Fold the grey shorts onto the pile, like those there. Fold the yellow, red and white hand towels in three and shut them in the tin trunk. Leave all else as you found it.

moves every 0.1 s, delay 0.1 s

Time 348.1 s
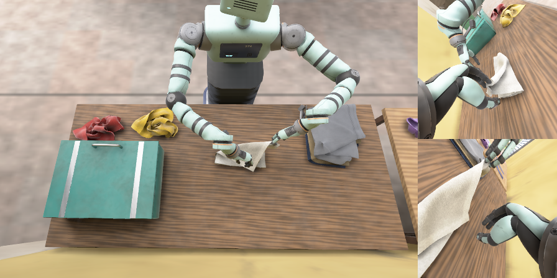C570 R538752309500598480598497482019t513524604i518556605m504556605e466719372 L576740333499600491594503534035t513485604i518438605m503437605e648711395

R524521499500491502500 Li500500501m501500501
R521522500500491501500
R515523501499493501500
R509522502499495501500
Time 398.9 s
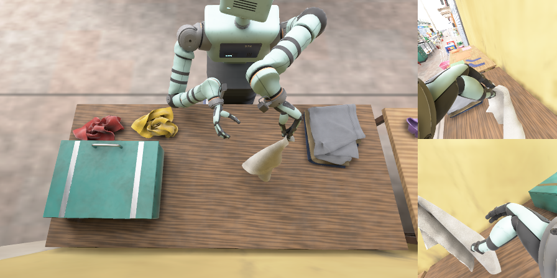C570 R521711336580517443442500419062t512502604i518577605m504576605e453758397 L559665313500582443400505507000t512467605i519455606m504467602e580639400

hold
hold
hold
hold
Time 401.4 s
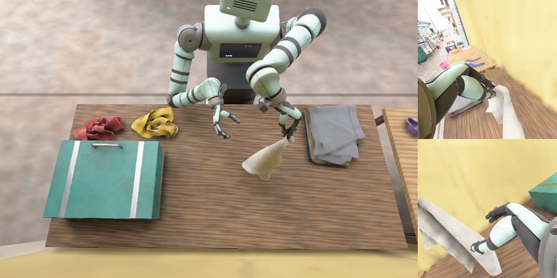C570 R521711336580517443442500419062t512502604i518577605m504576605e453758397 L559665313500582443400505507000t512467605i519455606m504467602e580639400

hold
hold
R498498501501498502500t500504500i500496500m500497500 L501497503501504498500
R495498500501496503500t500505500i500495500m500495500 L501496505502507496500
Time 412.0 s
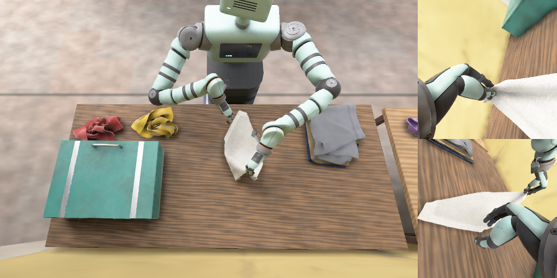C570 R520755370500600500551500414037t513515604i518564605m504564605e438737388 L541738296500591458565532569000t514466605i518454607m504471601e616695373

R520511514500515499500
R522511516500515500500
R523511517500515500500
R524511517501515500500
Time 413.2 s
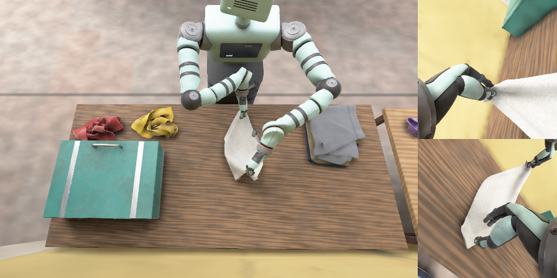C570 R540773384500600500500500400037t513515604i518564605m504564605e477714371 L541738296500591458565532569000t514466605i518454607m504471601e616695373

R498514502e495522504
R499509502e497512503
Re497506502
hold
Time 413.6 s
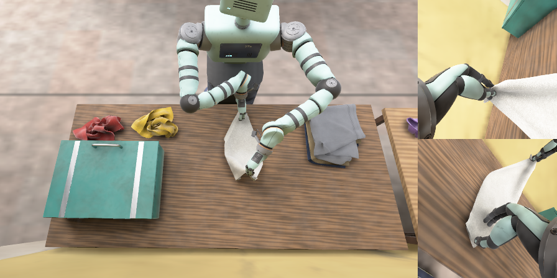C570 R540777384501600500500500400037t513515604i518564605m504564605e476720372 L541738296500591458565532569000t514466605i518454607m504471601e616695373

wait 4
R499498501
hold
hold
R497501500500497501500
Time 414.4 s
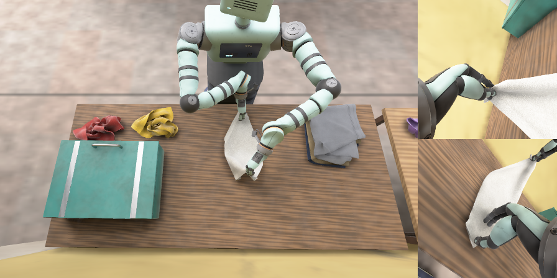C570 R540777384501600500500500400037t513515604i518564605m504564605e476720372 L541738296500591458565532569000t514466605i518454607m504471601e616695373

R495503500499495501500
hold
R499499501500499500500
hold
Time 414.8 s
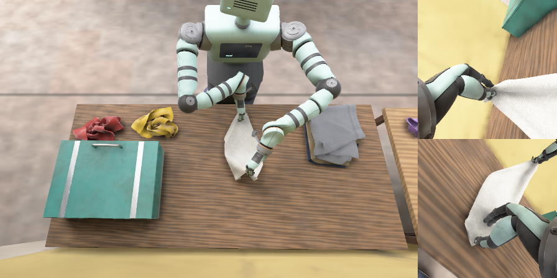C570 R538778383500600500504500400037t513515604i518564605m504564605e473722372 L541738296500591458565532569000t514466605i518454607m504471601e616695373

hold
hold
R499500501
R499501501
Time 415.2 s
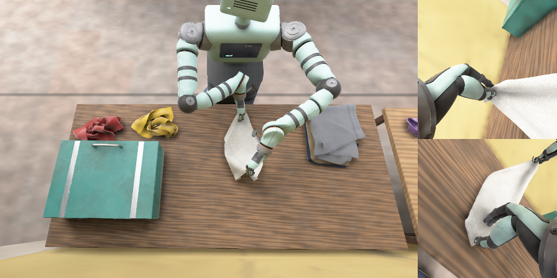C570 R538779383500600500504500400037t513515604i518564605m504564605e473722372 L541738296500591458565532569000t514466605i518454607m504471601e616695373

R500501501
R500501502
R500501502
R500501501
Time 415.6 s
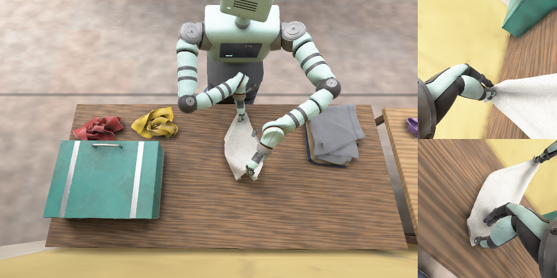C570 R538779383500600500504500400037t513515604i518564605m504564605e473722373 L541738296500591458565532569000t514466605i518454607m504471601e616695373

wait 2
Rt500500501
hold
Rm499500501
R499501502
Rt500504500i500498500m500498501
R499501501t500506500i500495500m500495500
R499501500
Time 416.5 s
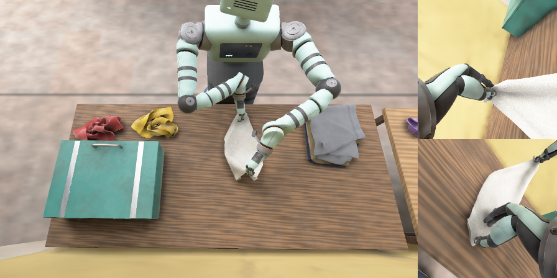C570 R538779383500600500505500400035t513515605i517564605m503563606e473723373 L541738296500591458565532569000t514466605i518454607m504471601e616695373

R500501499t500506500i500495500m500494500
Rt500506500i500495500m500495500
R499500500t500506499i500495500m500495500
R499501499t500506499i500495500m500495500
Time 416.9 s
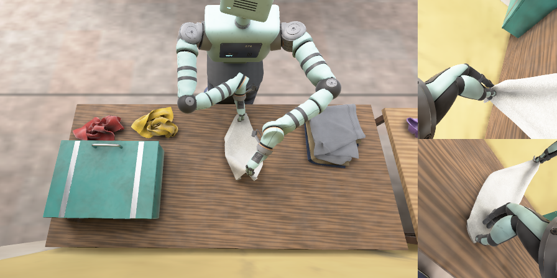C570 R539779382500600500505500400024t512521605i517558605m503557605e473722373 L541738296500591458565532569000t514466605i518454607m504471601e616695373

R500501499t500506500i500495500m500495500
Rt500504500i500495500m500495500
R500501500t500504500i500495500m500495500
R499501499t500506500i500495500m500495500
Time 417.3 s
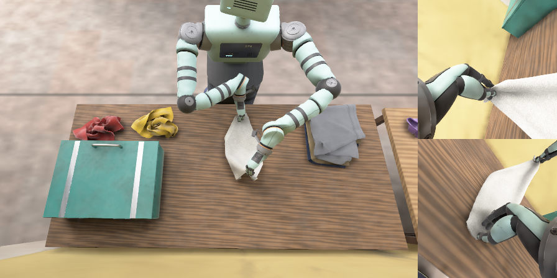C570 R539779382500600500505500400014t512526605i517553605m503552605e472723373 L541738296500591458565532569000t514466605i518454607m504471601e616695373

Ri500494500m500495500
R500501500t500506500i500494500m500495500
R500501499t500507500i500494500m500494500
Rt500508499i500493499m500494499
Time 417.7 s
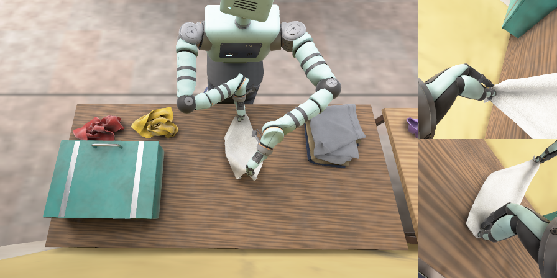C570 R539779381500600500505500400005t512530605i517547606m503547606e472723373 L541738296500591458565532569000t514466605i518454607m504471601e616695373

Ri500493498m500494499
R500501501t500504499i500493498m500497499
Rt502518494i499490496m501494497
Rt504530486i498483492m501490495
Rt505540478i498477487m501487493
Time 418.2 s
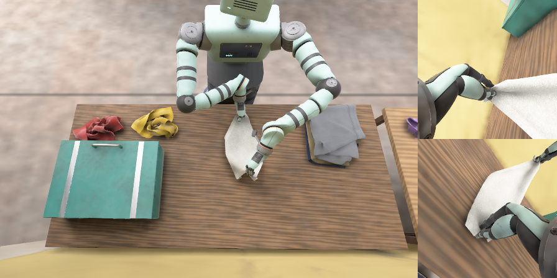C570 R539779380500600500504500400000t512531606i517543606m503544606e472722373 L541738296500591458565532569000t514466605i518454607m504471601e616695373

hold
hold
Rt505538478
Rm499487492
R499497501500499500500 L500498501
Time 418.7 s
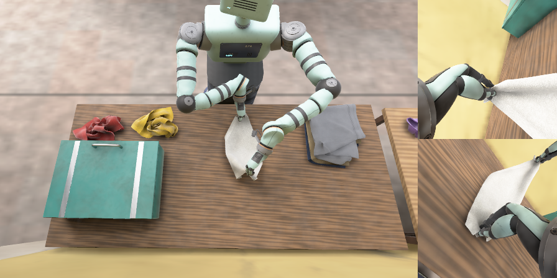C570 R539779380500600500504500400000t513532606i518542605m505545606e472722373 L541738296500591458565532569000t514466605i518454607m504471601e616695373

R499490500500496500500 L501497502499500500500
R498482499500494500500 L502495504
R496476499500492500500 L503493505
R495473498500490500500i498485490m502486493 L506491506501499500500
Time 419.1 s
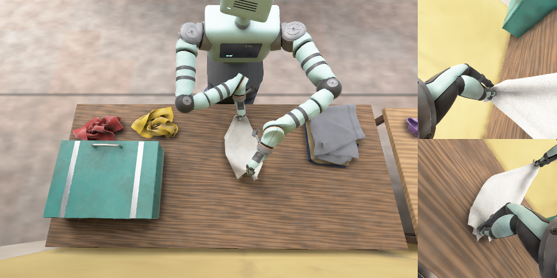C570 R538774380500600500511500401000t512535605i517536603m502545605e468718372 L542737296500591458565532569000t514466605i518454607m504471601e617695374

R492473498500490500500 L508490506
R489474497500490500500 L511489506502499501500
R487475496500490500500t506534480 L513487506502499501500
R485475496500491500500i498484491 L515486506502499500500
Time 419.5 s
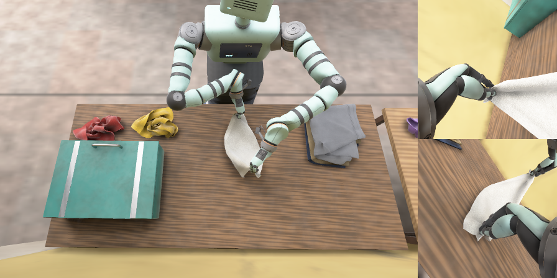C570 R534763378500600500527500404000t512535605i518536603m503546605e458711372 L546733298499592460563531571000t514466605i518454607m504471601e622691376

R484476496500491500500 L516485507502499500500
R483477496500490500500i498484490 L517485507502498501500
R481477496500490500500 L518485507
R480477495501490500500 L518485508502499500500
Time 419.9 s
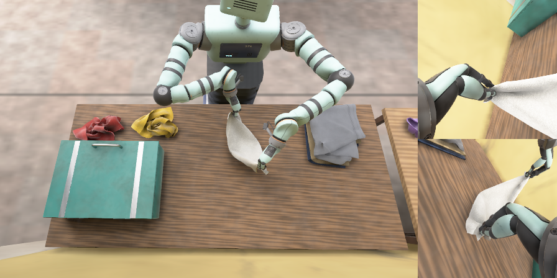C570 R527753376500600500541500409000t511536605i517536603m503546606e444706377 L554727301499593462561530573000t514466605i518454607m504471601e628688380

R481476495500490500500 L518485509502499500500
R481477496500491500500 L518486509502498500500
R482478495500491500500 L516488510502498501500
R482477495499490500500 L515488511503498501500
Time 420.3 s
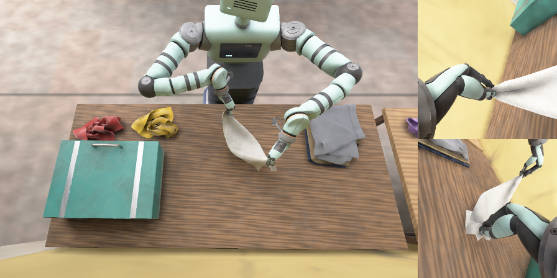C570 R518743373500600500553500416000t512536605i517536603m503546606e430700385 L562721304500594465560528575000t514466605i518454607m504471601e634684384

R482475495499491501500 L515488513504498500500
R481474495499492501500 L516488516505498500500
R480474494498492500500 L516489519505498500500
R480474494498491500500e481495522 L516489521504498501500
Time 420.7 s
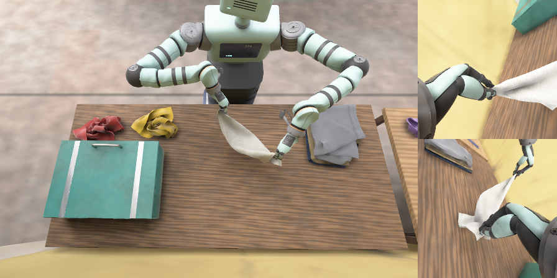C570 R510732371500600498565499424000t512536604i517537603m503546606e419694395 L569717310500596470557524578000t514466605i518454607m504471601e640680390

R479474494498491501500e484494521 L516489522505498501500
R479475494498491501500 L516489524505498500500
R480476494498491501500 L515490526505498500500
R481478495498492501500 L513491526505498500500
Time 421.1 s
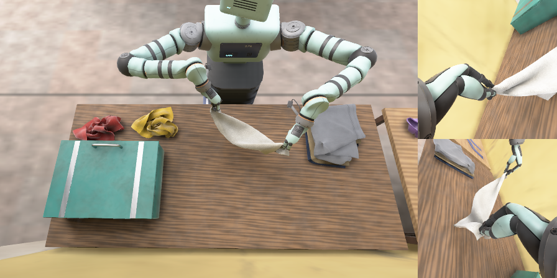C570 R501722368500600495574497433000t511536604i517537603m502546606e412691405 L576713320500597476554520582000t513466605i518454606m504471601e646677398

R482481496498492500500 L511493526505498500500
R483484497498491500500 L509494527505498501500
R485487498498492501500 L507496527505498501500
R487491500499493501500 L504497526505498500500e506494513
